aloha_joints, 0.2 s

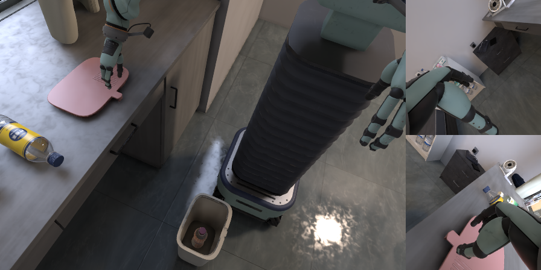R joints 1 84 -33 83 103 -21 -9, 375 -575 872, 0 0 -100, 100 2 0, 27, tips 12 12 105, 13 66 106, 5 37 62. L joints 123 34 -105 96 102 -71 111, 504 -18 1167, 0 0 -100, -100 0 0, 81, tips 13 10 103, 18 -89 104, 3 -89 105. Torso joints 343. Camera 844 -186 1433, -58 -12 -80, -37 92 13
[2.142, 0.594, -1.841, 1.668, 1.787, -1.234, 1.933, 1.00, 0.013, 0.010, 0.103, 0.018, -0.089, 0.104, 0.003, -0.089, 0.105, 0.011, 1.465, -0.575, 1.442, 1.806, -0.370, -0.164, 0.33, 0.012, 0.012, 0.105, 0.013, 0.066, 0.106, 0.005, 0.037, 0.062, 0.343]

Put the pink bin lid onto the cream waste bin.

[2.142, 0.594, -1.841, 1.667, 1.788, -1.234, 1.933, 1.00, 0.013, 0.010, 0.103, 0.018, -0.089, 0.104, 0.003, -0.089, 0.105, 0.015, 1.453, -0.575, 1.431, 1.806, -0.374, -0.171, 0.33, 0.012, 0.012, 0.105, 0.013, 0.067, 0.106, 0.005, 0.037, 0.062, 0.343]
